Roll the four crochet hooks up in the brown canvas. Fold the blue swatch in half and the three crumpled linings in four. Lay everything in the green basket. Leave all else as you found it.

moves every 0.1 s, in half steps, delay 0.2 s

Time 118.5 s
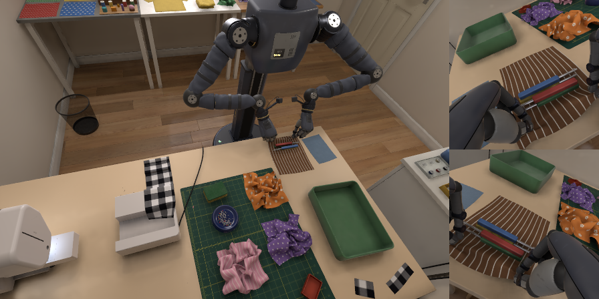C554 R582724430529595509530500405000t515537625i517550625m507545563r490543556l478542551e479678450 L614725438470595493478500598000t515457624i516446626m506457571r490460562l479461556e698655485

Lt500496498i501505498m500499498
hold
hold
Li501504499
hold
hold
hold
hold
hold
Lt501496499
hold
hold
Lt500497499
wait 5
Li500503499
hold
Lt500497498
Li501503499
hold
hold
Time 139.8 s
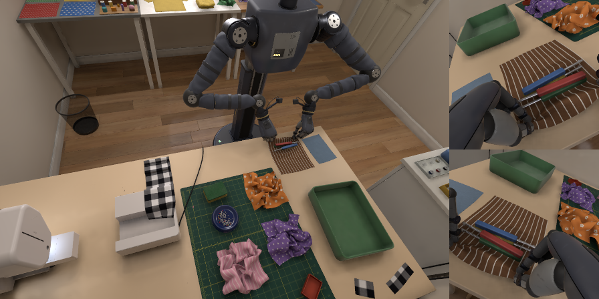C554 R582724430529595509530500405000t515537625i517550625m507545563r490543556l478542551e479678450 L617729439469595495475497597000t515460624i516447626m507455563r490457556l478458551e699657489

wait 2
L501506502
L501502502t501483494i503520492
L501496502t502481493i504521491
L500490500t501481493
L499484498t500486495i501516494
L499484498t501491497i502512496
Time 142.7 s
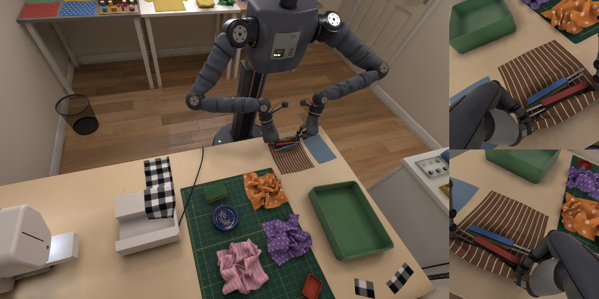C554 R583722425524593528528521406000t515537625i517550625m507545563r490543556l478542551e484675441 L618722434465592514479477595000t515461625i516448626m507455563r490457556l478458552e700646481

R505498479518500504500 L506496481516500505500
R505498479518500504500 L506498481518500504500
R507498478516500505500 L505500479518500504500
R507500478517500507500 L507500478516500505500
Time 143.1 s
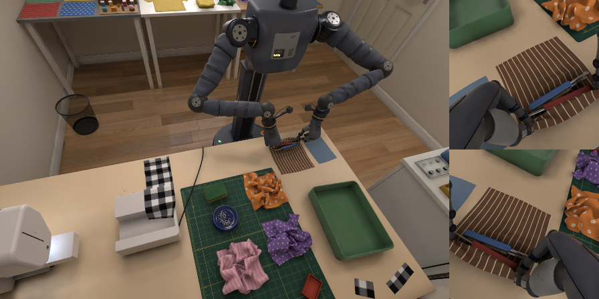C554 R584721421521589541527534410000t515537625i517550625m507545563r490543556l478542551e487674436 L619721430462589526480464591000t515461625i516448626m507455563r490457556l478458552e699642477

R505500479519500506500e519490476 L507500478516500505500e491484478
R506502481515500503500e517490480 L506502481515500503500e490486476
R504502482513500502500 L503502485513500502500e491492482
R502502487510500502500 L502502490508500503500e494494488
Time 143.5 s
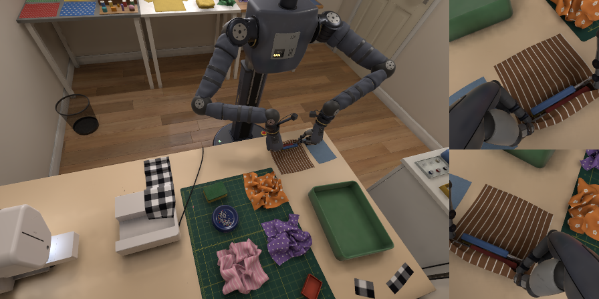C554 R585721417518583552526547416000t515537625i517550625m507545563r490543556l478542551e491672432 L620721426458583537481453586000t515461625i516448626m507455563r490457556l478458552e697639472

R503500492505500502500 L503500492505500502500e496498493
R501500497503500501500 Le498500496
hold
hold
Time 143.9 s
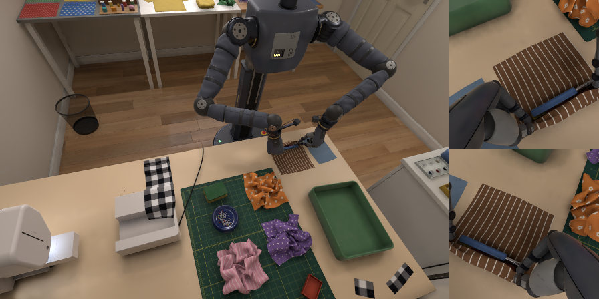C554 R586721415517580557525552419000t515537625i517550625m507545563r490543556l478542551e493672430 L621722424457580542482447583000t515461625i516448626m507455563r490457556l478458552e696639470

hold
hold
hold
hold
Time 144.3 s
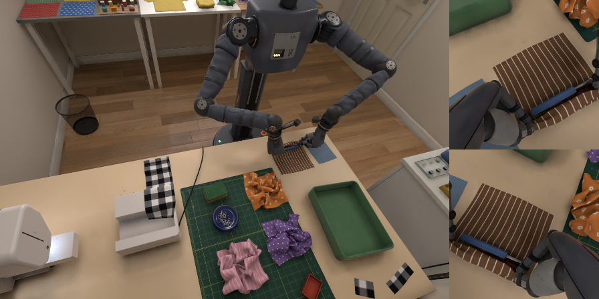C554 R586721415517580557525553419000t515537625i517550625m507545563r490543556l478542551e493672430 L621722424457580542482447583000t515461625i516448626m507455563r490457556l478458552e696639470

hold
hold
hold
hold
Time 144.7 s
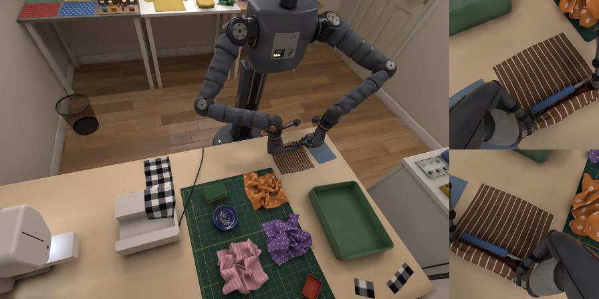C554 R586721415517580557525553419000t515537625i517550625m507545563r490543556l478542551e493672430 L621722424457580542482447583000t515461625i516448626m507455563r490457556l478458552e696639470

hold
hold
hold
hold
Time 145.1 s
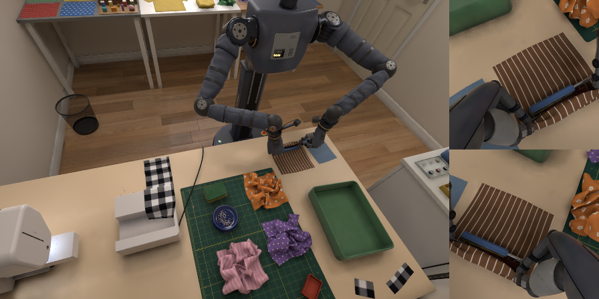C554 R586721415517580557525553419000t515537625i517550625m507545563r490543556l478542551e493672430 L621722424457580542482447583000t515461625i516448626m507455563r490457556l478458552e696639470

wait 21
R501500497501500502500 L501500497503500501500
R502500495504500503500
R503500492505500502500 L503502492505500502500
R502502490508500503500 L506502490508500503500
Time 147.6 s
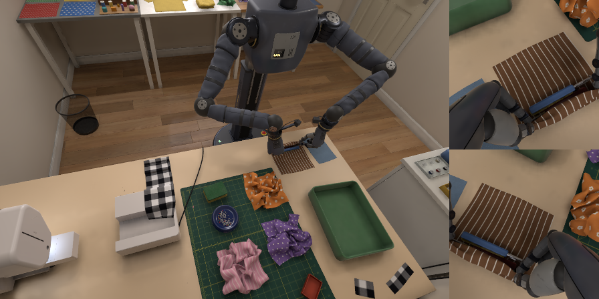C554 R586721414516580558524554419000t515537625i517550625m507545563r490543556l478542551e494672430 L621722424457580543482446582000t515461625i516448626m507455563r490457556l478458552e696639470

R502504487511500503500 L506502486510500502500
R503502485513500502500 L505502484513500502500
R504502482513500502500 L506504481513500502500
R503504480513500502500 L506504481513500502500
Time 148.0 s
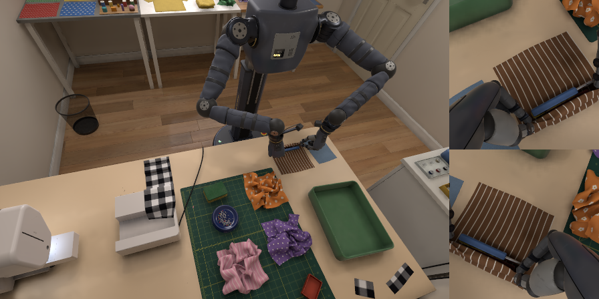C554 R587722412515575564523560424000t515537625i517550625m507545563r490543556l478542551e497672428 L622722421456575548483440578000t515462625i517448626m507455563r490457556l478458552e694639467

R505506479512500505500 L506504481513500504500
R507506478512500505500 L506506481512500505500
R506504481511500503500 L506508481511500503500
R503504485510500502500 L505506484508500503500
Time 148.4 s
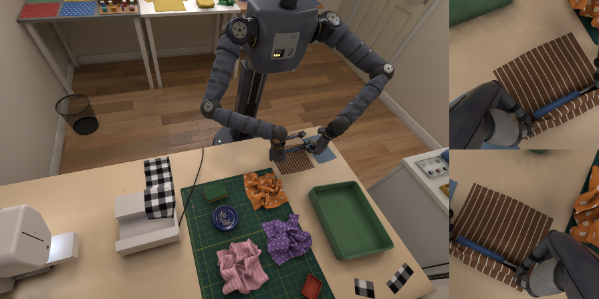C554 R588723408513569571522568430000t515537625i517550625m507545563r490543556l478542551e502671425 L623723417454569555485432572000t515462625i517448626m507455563r490457556l478458552e691641464

R502504487 L502502487505500502500
R503504492503500501500 L503502492504500500500
hold
hold
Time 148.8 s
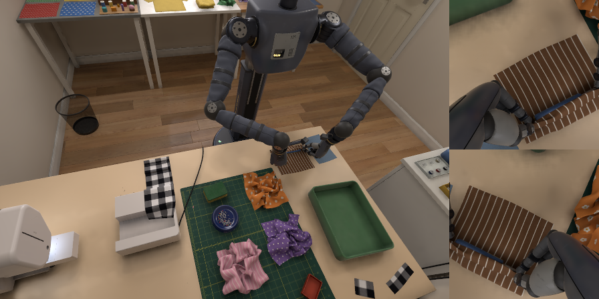C554 R588724405512566574521571433000t515537625i517550625m507545563r490543556l478542551e505671424 L624724415453566559486428568000t515462625i517448626m507455563r490457556l478458552e689642462

L500500500
hold
hold
hold
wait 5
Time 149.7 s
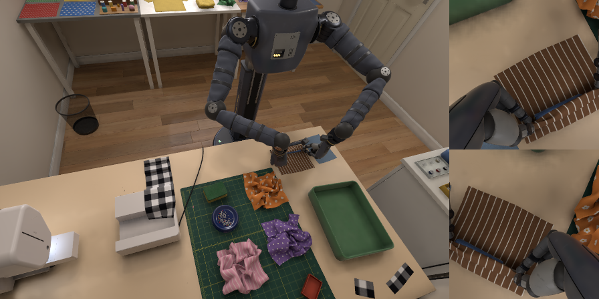C554 R588724405512566574521571433000t515537625i517550625m507545563r490543556l478542551e505671424 L624724415453566559485428568000t515462625i517448626m507455563r490457556l478458552e688642462

Rt501514495i502488495m500500501l500500501 Lt500491497i501507497m500501501r500500501l501501501
Rt501504498i500500499m500499505r500498503l501498504 Lt500499499i500498500m500501505r500503503l501502503
Rt501494499i499511500m500498508r500498507l501498506 Lt500507499i499489500m500502508r500502505l501502504
Rt500490500i498514500m500500506r500499505l501498507 Lt500509499i498483501m500501508l501502506
Rt500489501i498515500m499501505r500500503 Lt500510500i498485499m500500506r500500503
Rt500494500i499508500m499501503r500500502l500499503 Lt500506500i499493499m500500502r500500502l500501504
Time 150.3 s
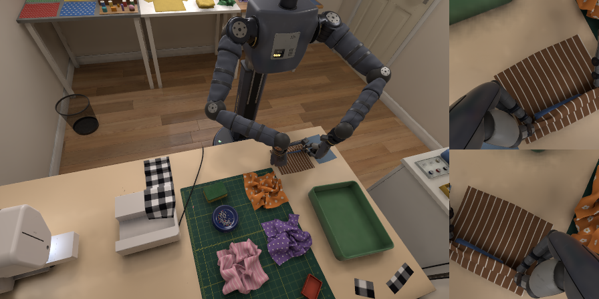C554 R588724405512566574521571433000t515536624i516555625m507544569r490541561l479540555e505671424 L624724415453566559485428568000t515465624i516445626m507457570r490459560l479460555e688642462

Rt500498500i500502500r500500502 Lt500502500m500500502r500500502l500500502
Rr500500502 Li500501500r500500502
Rm500499501r500500502 Lr500500502
Lr500500502
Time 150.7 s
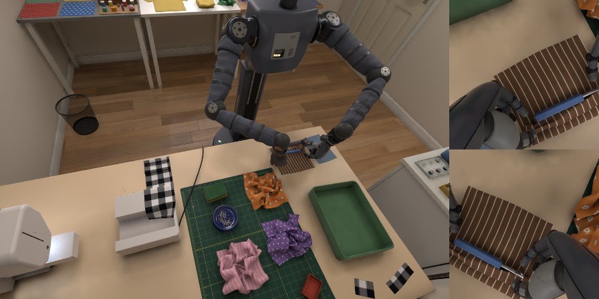C554 R588724405512566574521571433012t515528624i515566625m506544573r490541565l479539560e505671424 L624724415453566559485428568012t515472624i515434625m507457574r490459564l479461559e688642462

Rm500499501 Lr500500502
Rm500500501
Rm500500501
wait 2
R500496496499500498500 L501498497
R502488490495500498500 L502494495497500499500
R502478483489498497500 L503488492494502497500
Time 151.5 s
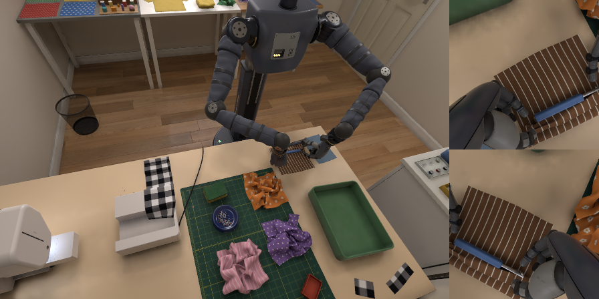C554 R588723405513566574521571433012t515528624i515566625m506544574r490541565l479539560e505671424 L624724414453566559485428568011t515472624i515434625m507457574r490459566l479461560e688642462

R502470478483498493500 L505482488491502496500
R499470480480494492500 L504478487488502495500e506478499
R494476489478486493500 L504476487486502494500e509474500
R488482495477478491500 L503480492485502492500
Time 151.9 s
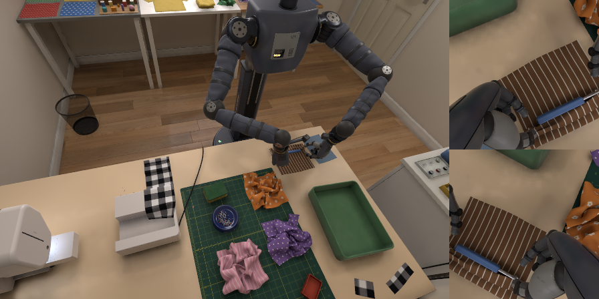C554 R588718400514573567525562426012t515528624i515566625m506544574r490541565l479539560e503669423 L625720412456571555484433573011t515472624i515434625m507457574r490459566l479461560e689639462

R482486496480476492500 L501486497486502491500
R477486494480476492500 L498488501486502491500
R474488493480476492500 L495490503486502491500
R469490493480476492500 L492490506486502490500
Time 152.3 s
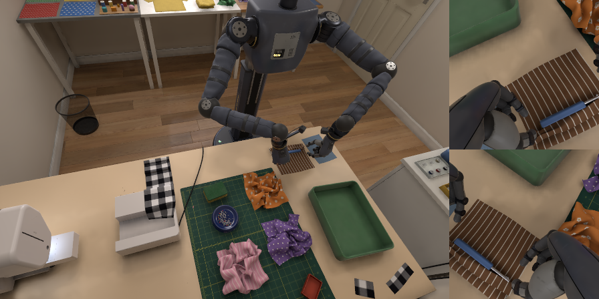C554 R585715399508583556541548423012t515528624i515566625m506544574r490541565l479539560e497667424 L625717410461579548482442580011t515472624i515434625m507457574r490459566l479461560e691635462

R468490494481476494500 L490490507486500490500
R468492494481476494500 L489492508486500491500
R468494494480476492500 L488492506486502491500
R468496494480476492500 L486492507486502490500
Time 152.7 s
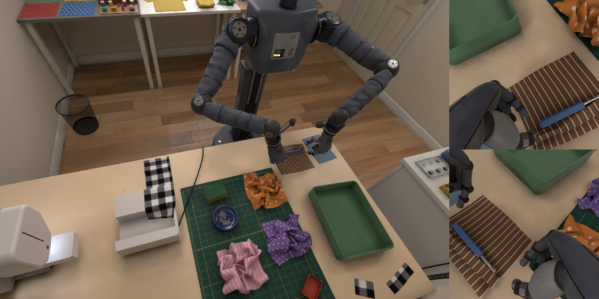C554 R578713397503590544557535426012t515528624i515566625m506544574r490541565l479539560e488664426 L623716411467586539479453586011t515472624i515434625m507457574r490459566l479461560e692633463

R468496494480476492500 L483492511486500490500
R470496495480476492500 L483494511486500491500e494494492
R473498496482476491500 L483494511486502491500
R476498497483476489500 L481494512486502490500
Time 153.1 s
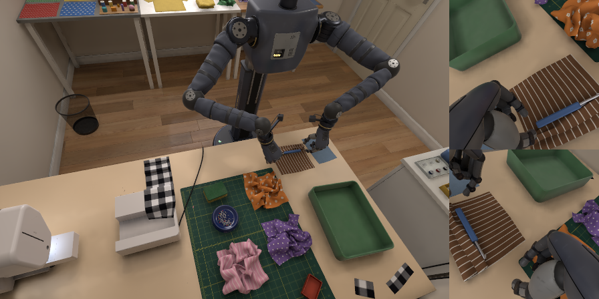C554 R572713395501595532570522432012t515528624i515566625m506544574r490541565l479539560e482662429 L621714413473591531476463590011t515472624i515434625m507457574r490459566l479461560e692633462

R478500496485476485500 L480496513486502490500
R478502496487476484500 L478498514486502491500
R476504497486476482500 L478498514486502491500
R477506499486476482500 L478498514486500491500
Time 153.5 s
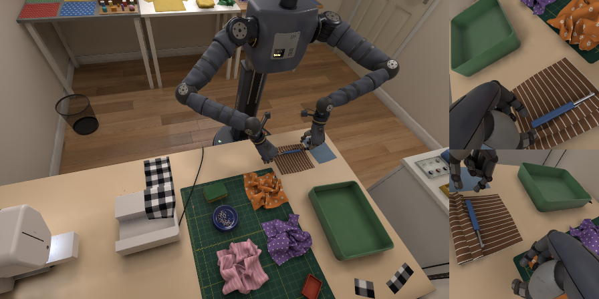C554 R566713394506598519584506446012t515528624i515566625m506544574r490541565l479539560e472658434 L616713415481596520475476594011t515472624i515434625m507457574r490459566l479461560e690633460

R478506496486476482500 L476498515486500490500
R479506495486476482500 L474498516486502490500
R479508495487476484500 L473498514486502490500
R480510497485476485500 L470500516488500490500e466512475
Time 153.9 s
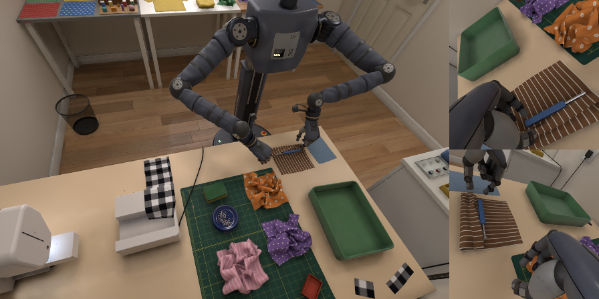C554 R562714393516598511592489462012t515528624i515566625m506544574r490541565l479539560e466656438 L612713418488599510475488596011t515472624i515434625m507457574r490459566l479461560e686636457

R478510498485476483500 L464504521492500489500e457514469
R478512498486478482500 L464504521494500488500
R480514497486476482500 L467506519494500489500
R486512498485478485500 L476504515496500493500
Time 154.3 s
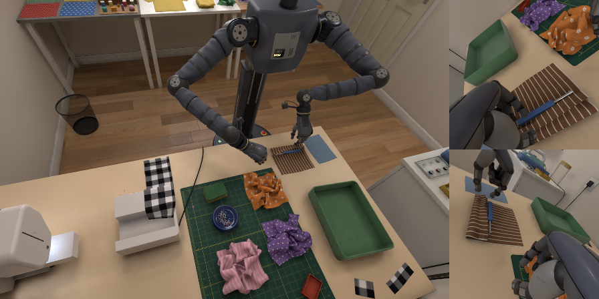C554 R558716392525597505595477478012t515528624i515566625m506544574r490541565l479539560e464656441 L606713421495600503475496597011t515472624i515434625m507457574r490459566l479461560e680639453

R489510497488480486500 L483504511497500495500
R492510497490484489500e505512504 L490502507
R494508501494490492500
R496504500496494497500
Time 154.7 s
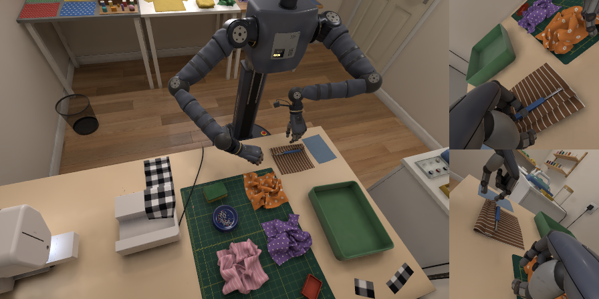C554 R555718391536593500593464496012t515528624i515566625m506544574r490541565l479539560e465661445 L601714424500600500475500597011t515472624i515434625m507457574r490459566l479461560e672643449

hold
hold
hold
Lt500501501i500498501m499500501
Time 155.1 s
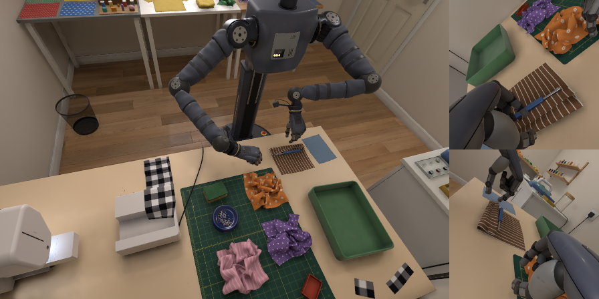C554 R555719391537593500593463500012t515528624i515566625m506544574r490541565l479539560e465661445 L601714424500600500474500597011t515472624i515434625m507457574r490459566l479461560e672643449

Lt499510502i500487502m499498512r500501506l500501502
Lt499525502i501474502m498483537r499497529l501502516
Lt500534499i504468499m498459547r497470552l499488540
Lt501530497i504474497m498445536r496438548l494455546
Li505485496m500453515r498437526l492434526
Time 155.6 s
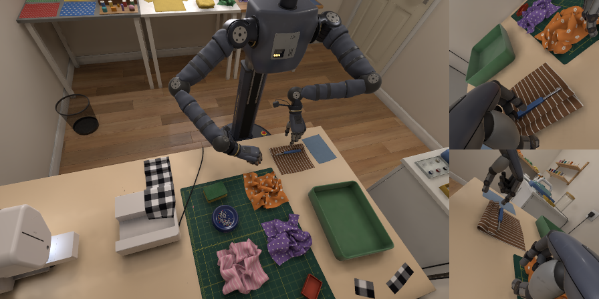C554 R555719391537593500593463500012t515528624i515566625m506544574r490541565l479539560e465661445 L601714424500600500474500597053t514494627i516409628m505443610r489457596l480463578e672643449

Lt500508498m500473502r501465505l492446503
Lt500503499m500488500r501485498l499476494
Lt499500500i501499500m500501500r500497499l501496498
L499500498t500491501i500507500m500512500r500506499l502508504
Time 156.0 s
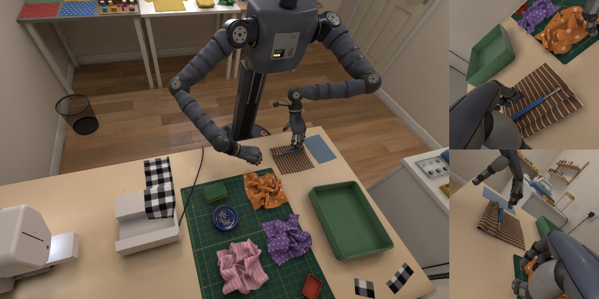C554 R555719391537593500593463499012t515528624i515566625m506544574r490541565l479539560e465661445 L601714424500600500474500597096t515512623i521398626m504395625r488397623l471398604e672643449

L501504497t500486501i500509500m500512500r500511499l500507503
L502508495t500489501m500504500r500507500l500503502
L503512492t500489501i500502500m500501500r500506500l500502501
L503514489t500498500i500502500m500503500
